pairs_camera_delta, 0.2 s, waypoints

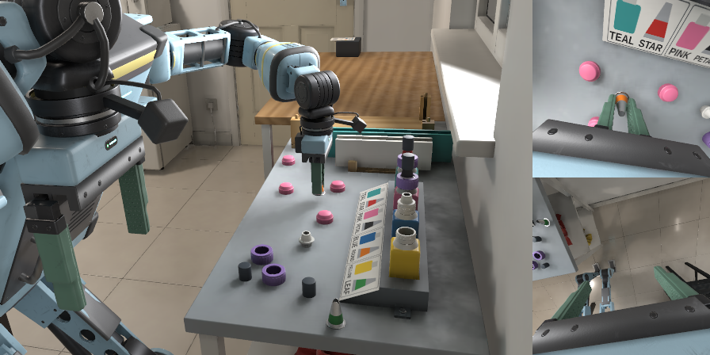R -142 68 466, 5 91 41, -23 41 -88, 110. L 111 17 1119, 5 92 40, -24 40 -88, 20. Base. Camera 515, -5 -91 -41

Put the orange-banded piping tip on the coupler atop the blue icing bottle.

R: position x=-1 y=+0 z=+1 | L: position x=+37 y=-19 z=-85 rotation rx=+0.3 ry=+0.4 rz=+0.0 grip=-8 | base forward=-1 left=+0 turn_left=+0.0
